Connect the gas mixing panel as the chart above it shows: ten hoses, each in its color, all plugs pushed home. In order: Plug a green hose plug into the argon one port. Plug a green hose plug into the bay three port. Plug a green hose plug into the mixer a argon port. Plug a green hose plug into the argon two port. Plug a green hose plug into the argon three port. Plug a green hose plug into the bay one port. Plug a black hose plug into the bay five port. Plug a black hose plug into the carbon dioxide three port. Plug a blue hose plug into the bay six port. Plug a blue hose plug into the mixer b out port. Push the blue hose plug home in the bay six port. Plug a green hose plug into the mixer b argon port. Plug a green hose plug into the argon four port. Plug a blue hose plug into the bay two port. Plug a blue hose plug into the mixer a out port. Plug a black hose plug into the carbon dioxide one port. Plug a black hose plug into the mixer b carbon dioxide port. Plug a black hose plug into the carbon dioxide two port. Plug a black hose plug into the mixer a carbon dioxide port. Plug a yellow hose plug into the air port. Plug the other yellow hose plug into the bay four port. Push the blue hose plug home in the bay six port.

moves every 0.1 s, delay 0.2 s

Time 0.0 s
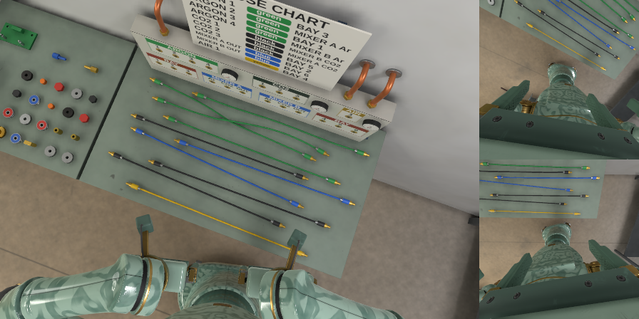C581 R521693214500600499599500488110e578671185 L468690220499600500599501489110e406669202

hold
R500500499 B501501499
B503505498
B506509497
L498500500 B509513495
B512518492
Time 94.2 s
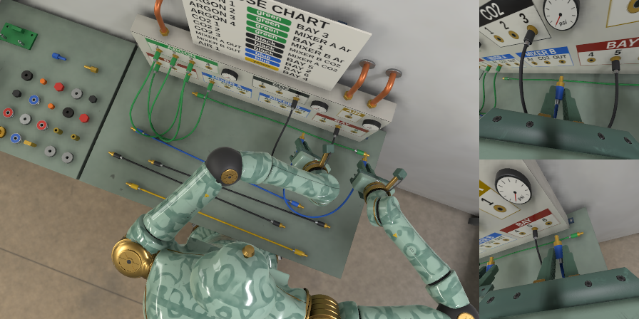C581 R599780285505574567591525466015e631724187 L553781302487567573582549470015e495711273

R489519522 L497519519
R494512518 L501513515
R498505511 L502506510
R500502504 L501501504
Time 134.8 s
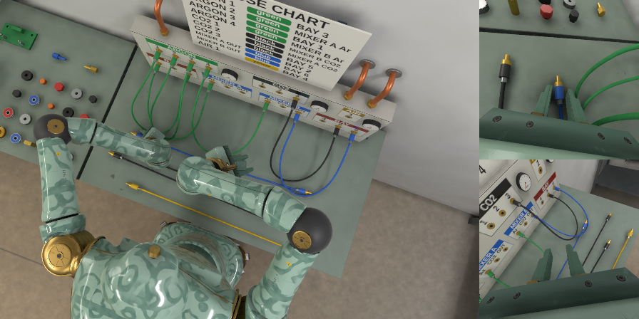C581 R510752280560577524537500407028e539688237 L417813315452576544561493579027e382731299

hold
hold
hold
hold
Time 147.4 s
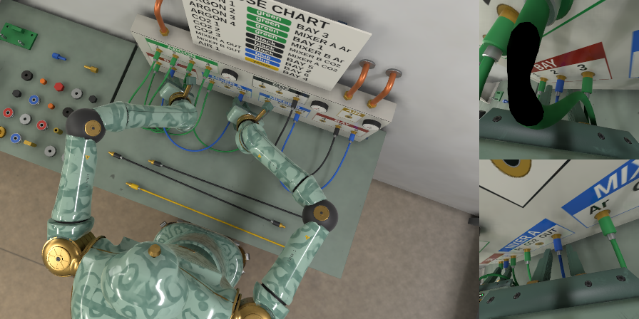C581 R505791338486567573581550470028e556740244 L448792359472553580567571477027e409718298

R494486459499502498500 L496488457498497496500
R495487460498505495500 L495488459497495493500
R497488462496508493500 L494489462497492489500
R499490465495509492500 L494490465496490486500e481494499
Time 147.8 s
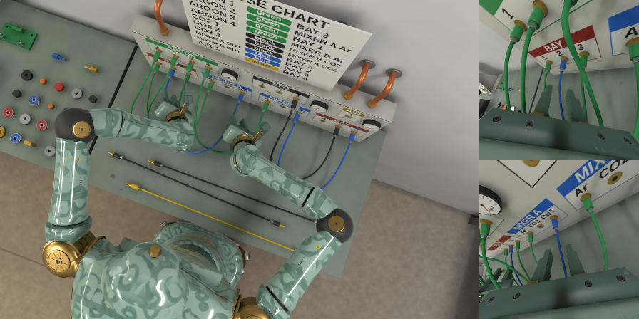C581 R503785320489568573581548467028e564734238 L447787342472555579570567477027e407709296

R500491466495510491500 L494491467496490486500
R501492466495512491500 L492492468497490486500
R503493467494513492500 L491494471498489487500
R505496469494513494500e480471507 L489496476499487489500
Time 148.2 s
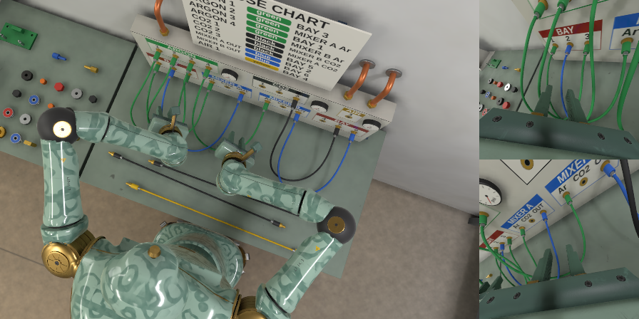C581 R502781305508572569581536453028e563724238 L444783327474565572585551485027e400705295

R508500471495515495500e478467506 L487498479500486491500
R511502472495516496500 L485501482501485493500
R513504473495517497500 L483503486502484494500
R514506474496518498500 L482505488502484495500
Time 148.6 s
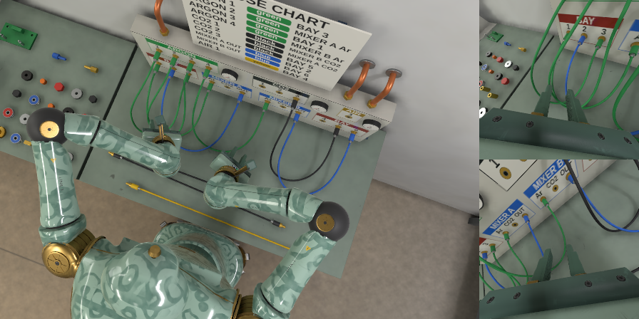C581 R505780292528575560572525435028e555711241 L439781317472569566593536502027e394704295

R514506473496518498500 L481505489502484495500
R514506473496518499500 L480505489503483496500
R514507474496519499500 L481505488503483496500
R515507474495519499500 L482506488502484495500
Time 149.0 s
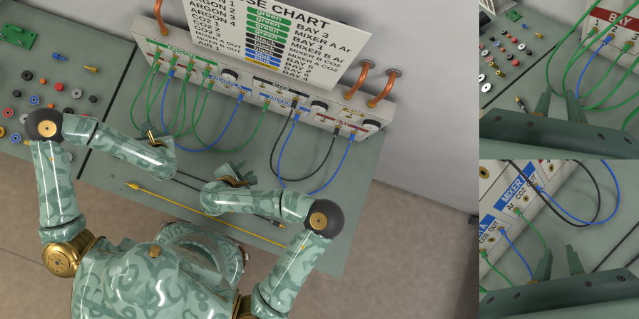C581 R511782280544577546553520417028e551708242 L431783312462570561593527526027e392706295

R514506474495518499500 L482506489502484495500
R513506473496518498500 L481505489503483496500
R513507473496518498500 L482505489503483496500e488512502
R513507474496518499500 L482505489503484496500e488511501
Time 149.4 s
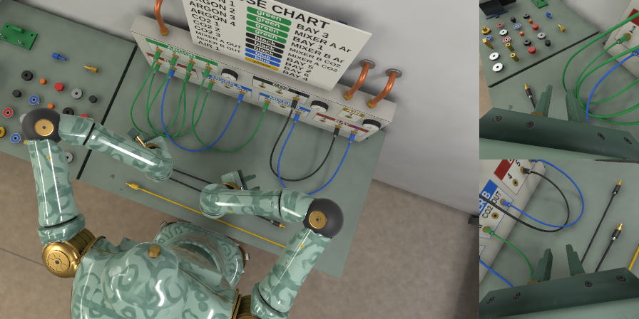C581 R518785269555579527528514405028e551709243 L423786307453571552585519550027e388709296

R513506474496518499500 L482506489503484496500e486509501
R513506473496518499500 L482506488503483495500
R513506473496518499500 L482505488502484496500
R512505474496518499500 L483504488503484496500e486503497
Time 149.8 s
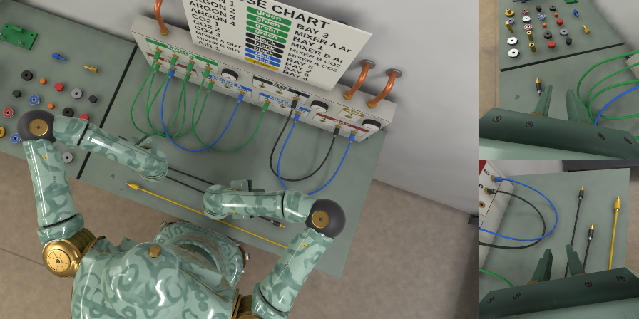C581 R523788257561579507501508400028e553713242 L415789302446572543570511570027e383714296

R512506473496517499500e512512493 L483506487503484496500e485503498
R512508473497517499500e514516493 L483508488503484495500e483507496
R511511476497516499500e514518493 L484511491502485496500e481513497
R510515483497512499500 L486516495501489497500
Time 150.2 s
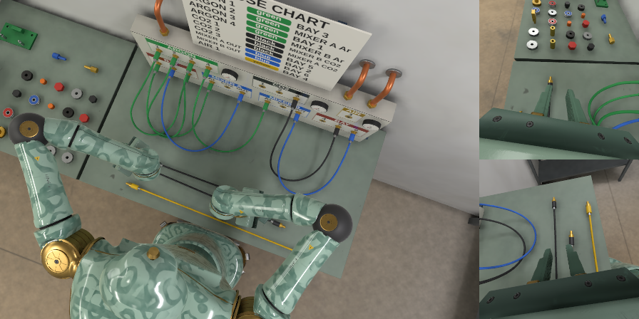C581 R529791245561578486475502403028e559717240 L407792297442575532551503586027e376716295

R508525489 L489526497501495499500
R506526494500502500500 L493525499501498500500
R503516498 L497515500
R500507500500500500500 L499506500
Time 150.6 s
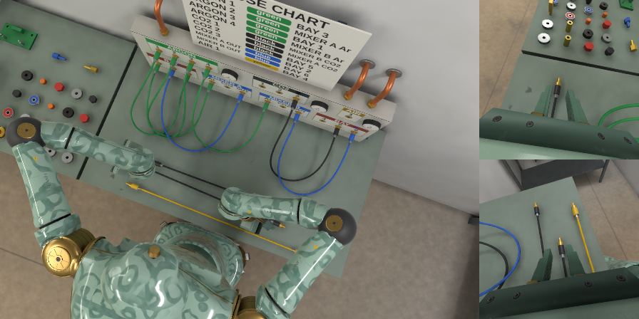C581 R533800239559577475461500408028e564726238 L401800295441576526539500592027e370723295

hold
L500500500
hold
hold
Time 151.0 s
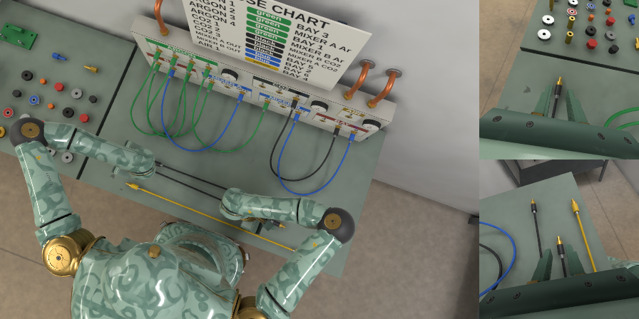C581 R533803239559577474461500408028e564729238 L401803296441576525539500592027e371726295

hold
R506509497 L494510502500501499500
R511518495 L489521505
R508520496 L492522504
R503517498 L497518502
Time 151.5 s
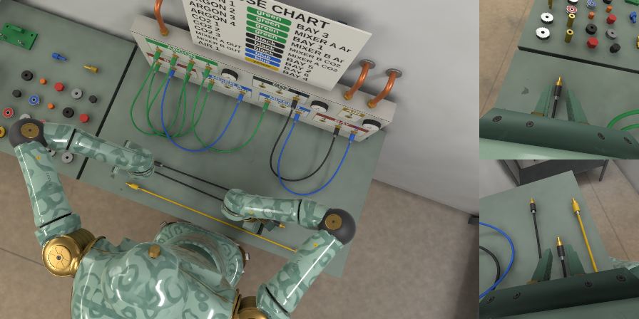C581 R535806238559577474461500408028e564730237 L399806296441577526540500592027e370727295

R500511499501501500500 L499512500
R499507500 L499506500
L500502500
R500500499
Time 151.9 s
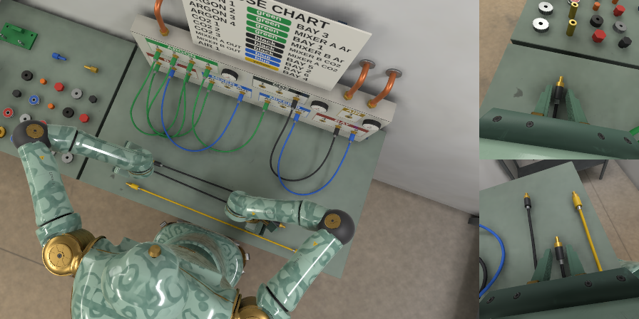C581 R537812238559577474460500408028e565735237 L398814297441577526540500592027e369732295

hold
hold
R500500500500500500472 L500501499499500500472
hold
hold
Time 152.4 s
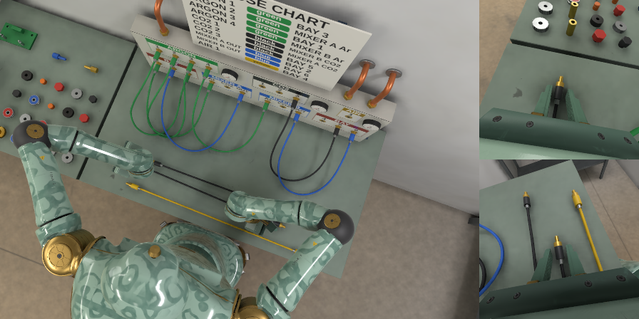C581 R537813238559577474460500408028e565735237 L398814298441577526540499592028e369732295

hold
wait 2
R499486501500499500500 L501487499499501500500
R498472504500497500500 L503473499499503500500
R498466509500491500500e497473500 L506466502500507500500
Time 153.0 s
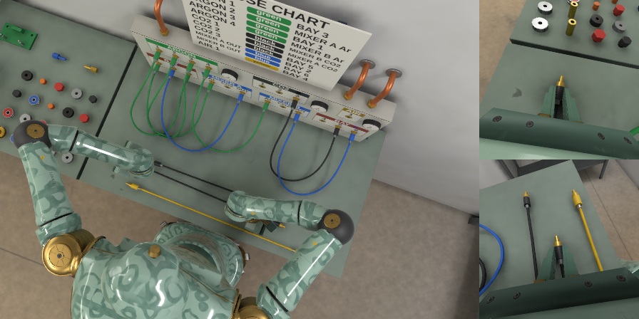C581 R536812238559577474460500408015e565735237 L398813298441577526540500592014e369732295

R499466515500486500500e495472500 L508466506500511500500
R500466519500483499500 L509465509501513500500
R500465520500482499500 L509465510501514500500
R499465520499481500500 L510465510500515500500
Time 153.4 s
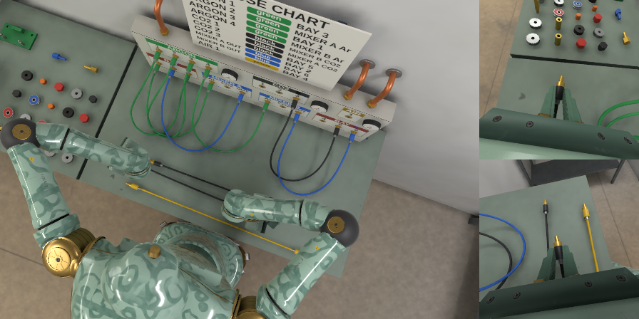C581 R536798243562577484475500403015e565724236 L401799300445577533552500586014e368722293

R499467521499482499500 L511466509500515500500
R497470521498482498500 L512469509500515500500e493482490
R495474520497482498500 L513473509500516501500e494486492
R493477520496483497500 L514476509501516501500
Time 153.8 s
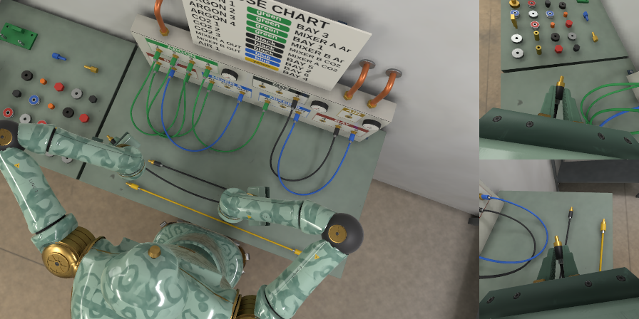C581 R536783252565576501503499400015e562708234 L405783304455577545570499572014e365711289

R491479520495483496500 L516478509501517500500
R489483520494483495500 L516482509500517500500
R488485520494483495500 L517484509500516499500
R488485520494484495500 L518485508500517499500
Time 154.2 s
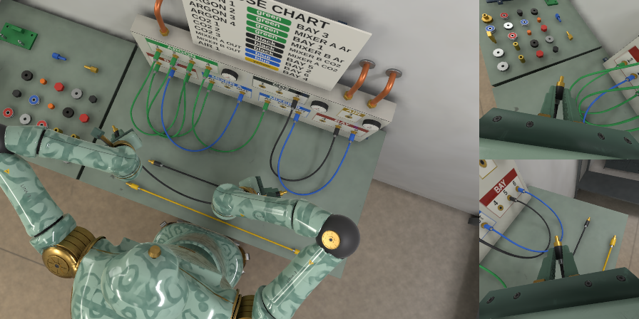C581 R532773261566574513529491405015e556698233 L412773308467576555586500552014e363705286

R487486519494484494500 L518484507500517500500
R487486519493483494500 L518484507500517500500
R487486520493483494500 L518484508501517499500
R487486520493483495500e488493501 L518485507501517499500
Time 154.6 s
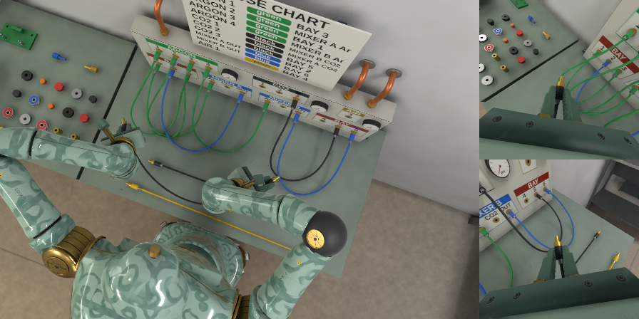C581 R527767270568570523551478417015e548692235 L420766312481577561596500528014e361703284

R487486519494484495500 L518485507500517500500
R487486520494484494500 L519484507500517500500
R487486520493483494500 L518484507500517499500
R486486519493483495500 L518484506500517499500
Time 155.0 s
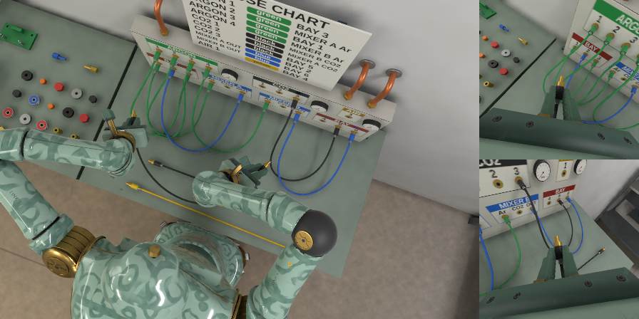C581 R521761279567567533567465435015e542688235 L428760315498577564600500503014e358703282

R487488519494484495500 L518485506500516500500
R490494521494486494500 L516486505500515500500
R493502523494488493500 L513488504500513499500
R495512526495491493500 L509492503501509499500
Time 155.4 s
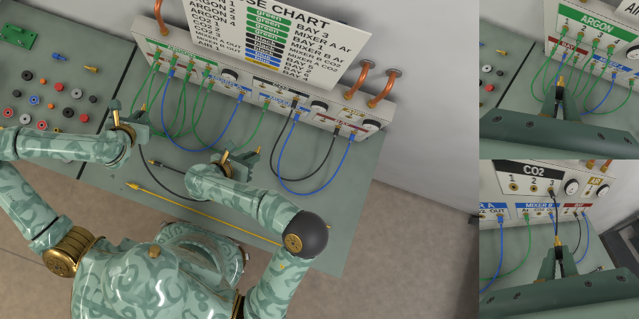C581 R515756288563566541577453457015e536684235 L436753318514577563597500478014e356703280

R498522528496494493500 L507494502501506500500
R503531529496496492500 L504496501500504500500
R506538530497498491500e482533526
R510540528498499492500
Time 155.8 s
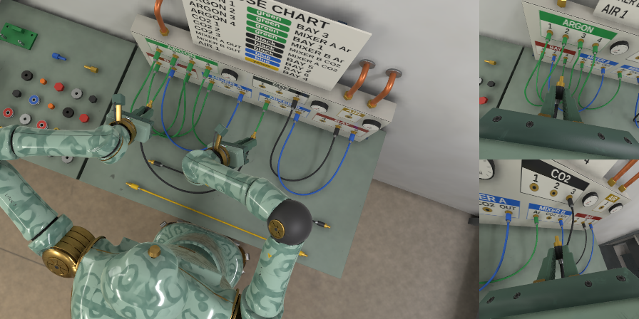C581 R514763300565562544575441471015e530688241 L440750319522576561594500465014e355704280

R516538524498500494500
R524535518499500495500
R530532513499500496500
R531530511
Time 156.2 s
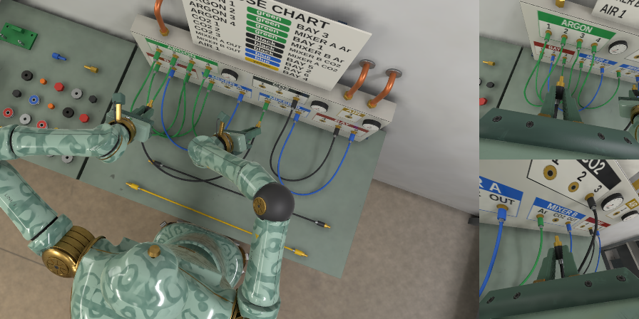C581 R520780312572556541568432474015e523703251 L440750319523576560594500465014e354704280

R530527511500500499500
R523520512
R515513513
R508506509
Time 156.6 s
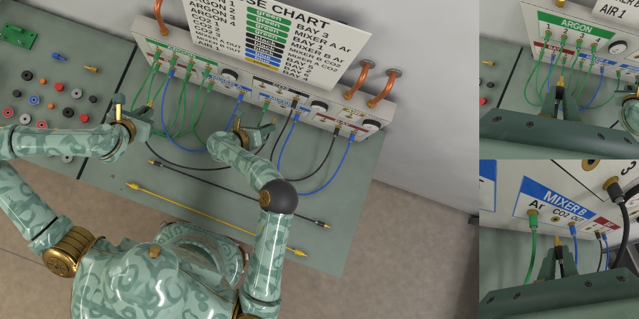C581 R532792318574554541566429475015e527714254 L440750319523576560594500465014e354704280

R503502504
hold
hold
hold
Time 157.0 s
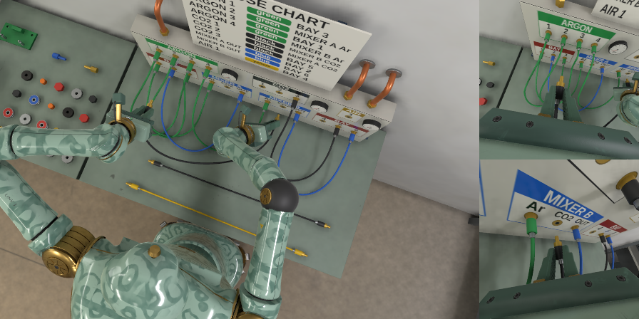C581 R535795321573554541566429475015e528718255 L440750319523576560594500465014e354704280

R504497503
R507495507499500500500
R507496509
R504499509
R503499508
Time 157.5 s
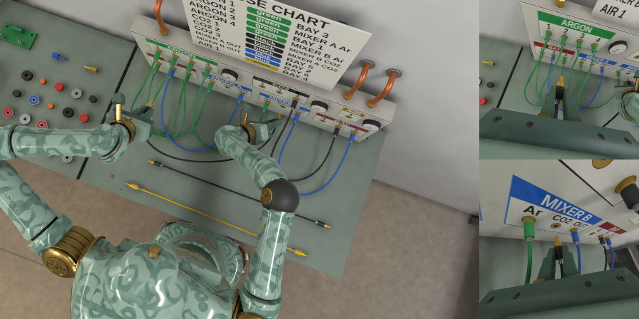C581 R537794323573554541566429475015e528718255 L440750319523576560594500465014e354704280

R503499507
R503499507
R502500506
R502499506
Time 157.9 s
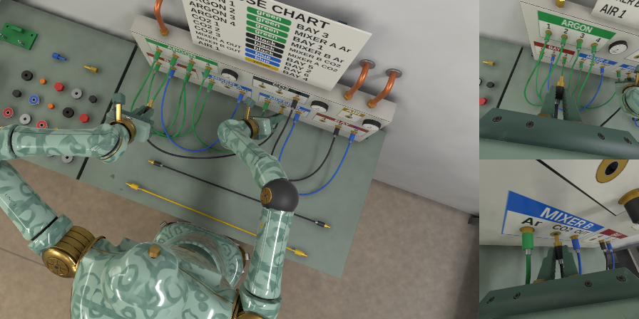C581 R539793327573555540566429475015e528720255 L440750319523576560594500465014e354704280

R504500506
R503500505 L501500500
hold
hold
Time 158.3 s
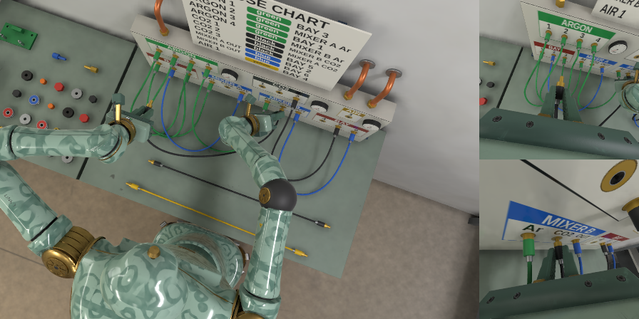C581 R539793329573555540566429476015e527722255 L440750319523576560594500465014e354704280

hold
R504500505
R505500509
R507500513
R508500515
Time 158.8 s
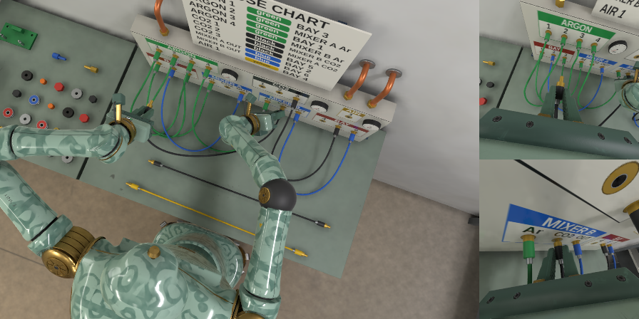C581 R540793330573555540566429475015e527722256 L440750319523576560594500465014e355704280

R506500512
R506500510
R504500505
R502500499e508497498
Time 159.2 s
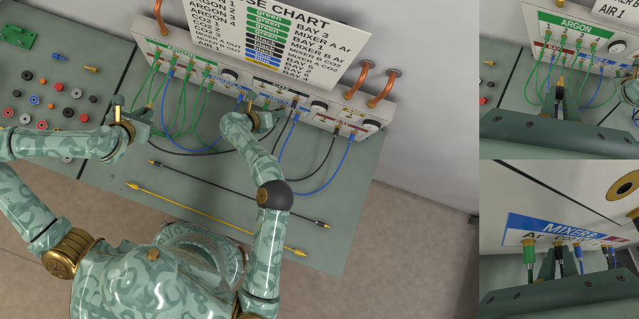C581 R540793331574556538566429475015e526724256 L440749318523576561594500465014e355704280

R501500498
hold
hold
hold
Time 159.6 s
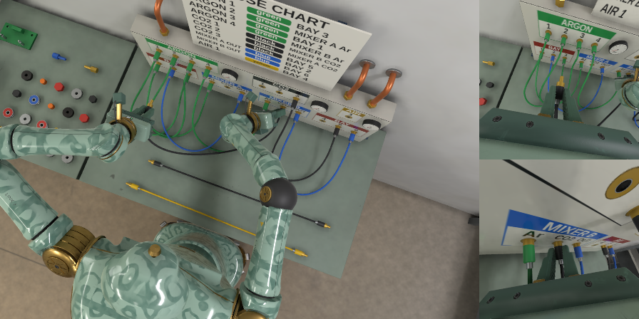C581 R540794331573555540566429475015e528723256 L440750319523577560594500465014e355704280

hold
R500499499500500500514
hold
hold
hold
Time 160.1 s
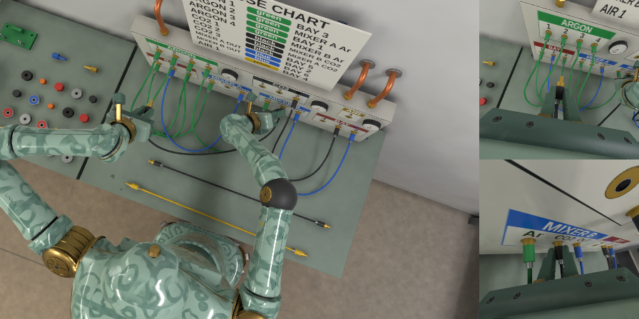C581 R540794331573555540566429475026e528723256 L440750319523576560594500465014e355704280

R497498496
R489494486
R480489476
R475487469
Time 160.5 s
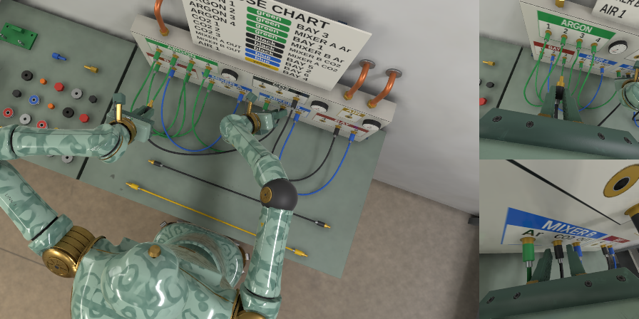C581 R540793330573555540566429475029e528722256 L440750319523576560594500465014e355704280

R475485465500500501500
R476480465501500502500
R477472467501501504500
R479463469502501506500
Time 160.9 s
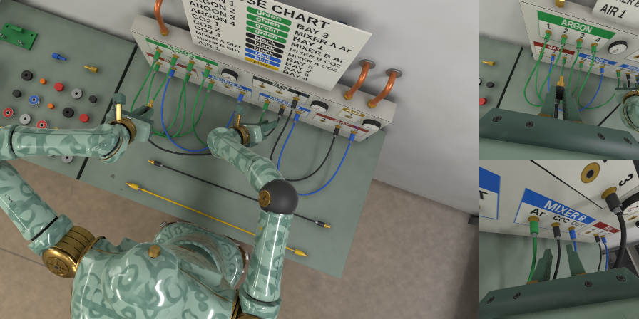C581 R530788318573555541567430476029e527712253 L440750319523576560594500465014e355704280

R482458472502501507500e513466480
R483456473503501508500 L501499499
R486459474503501509500 L504499498
R491463476503502509500 L509499496
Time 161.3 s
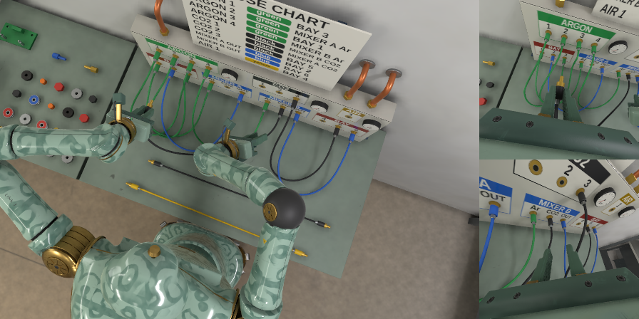C581 R521773304568559543572436473029e529697246 L440750319523576560594500465014e355704280

R499469478504503509500 L516499493
R508476480505504509500 L525499491
R516483482505504510500 L533499488
R523491484505505510500 L541499485
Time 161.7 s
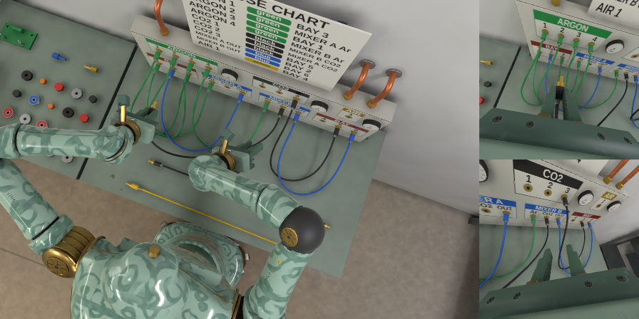C581 R517757294561565545579448468029e537685236 L444750318523576560594500465014e359702282

R529496486505507510500 L547499483500500500500
R532499487506507511500 L550499482
R533499487506507511500 L551499481
R533499487506507511500 L551499480
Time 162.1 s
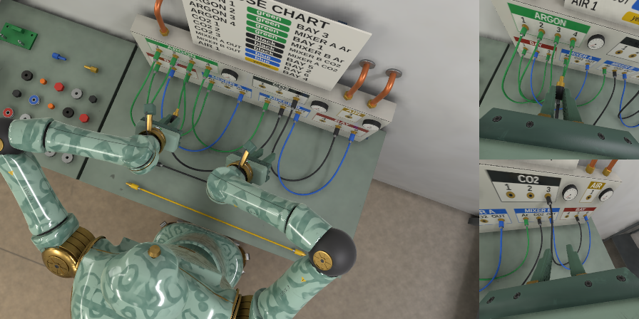C581 R526752287554570546583463458029e551684225 L462750311522577560594500465014e378695287

R533499487506507511500e537519467 L551499481
R533499487506507510500 L551498481
R532499488506506510500 L550499484
R528499489505505509500 L546501492
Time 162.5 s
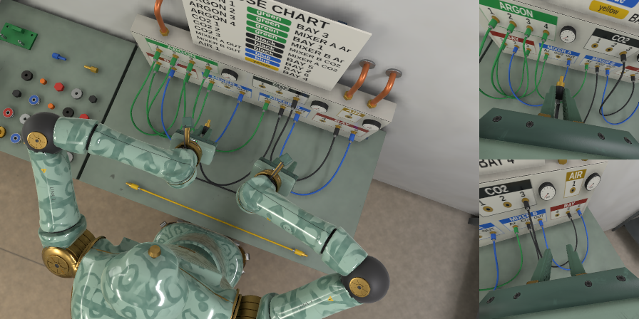C581 R541752281546574548583483447029e569691211 L484750303522577560594500465014e403691288

R521500491504505507500 L540504505
R513500495502503504500 L531507523
R506499498501501501500 L523510537
R501499500500501500500 L517514544
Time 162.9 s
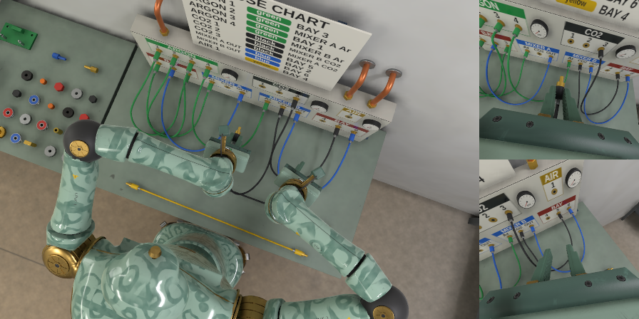C581 R553752277540576551580498440029e579699197 L505751299522577560594500465014e423693284

L515518543
L513521538
L512522531
L509517524501500500500
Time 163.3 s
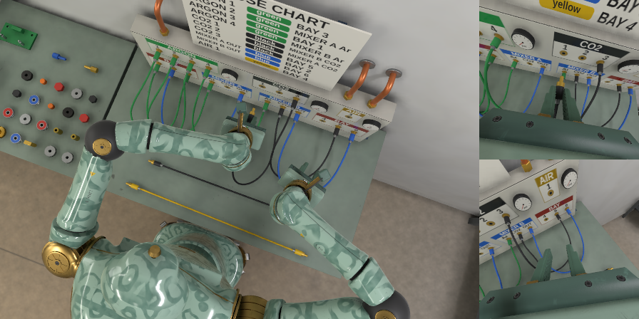C581 R555752276540577550579500439029e580700195 L514757316523577559594499465014e430702286

L506511517
L502504510
L500500505
hold
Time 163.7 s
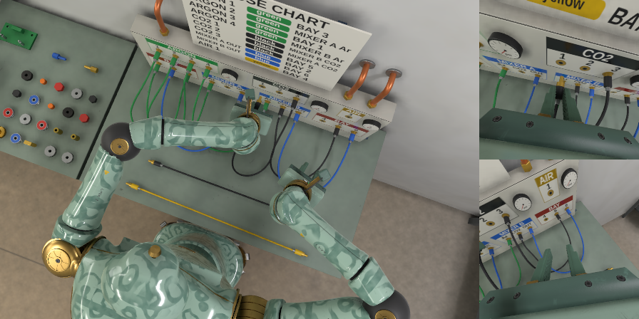C581 R555752276540577550579500439029e580700195 L520765326522577560594500465014e435710287

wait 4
L499499500
hold
L499499499
hold
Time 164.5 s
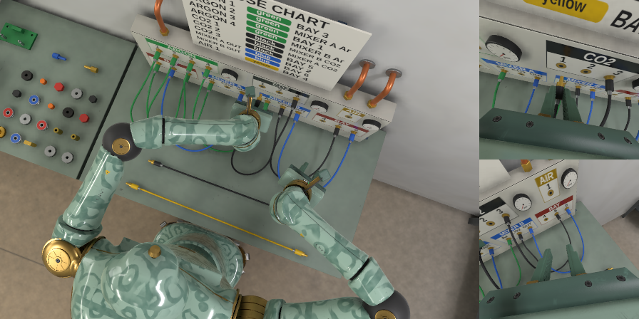C581 R555752276540577550579500439029e580700195 L520765328523577560594500465014e435711287

hold
L499500505
L499501509
L499501510499500500500
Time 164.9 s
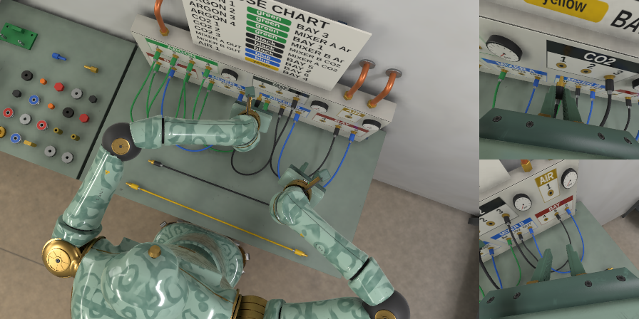C581 R555752276540577550579500439029e580700195 L519765328523577560594500465014e435711288

L501500509
L502499507
L502499505
L502499505
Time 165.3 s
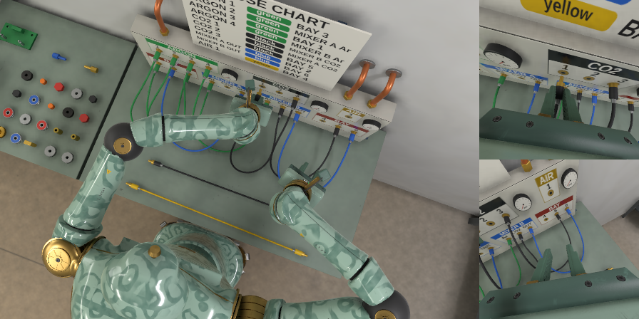C581 R555752276540577550579500439029e580700195 L520766332522577559594500465014e435712288

L502499505
L502499505
L501499505
L501499504
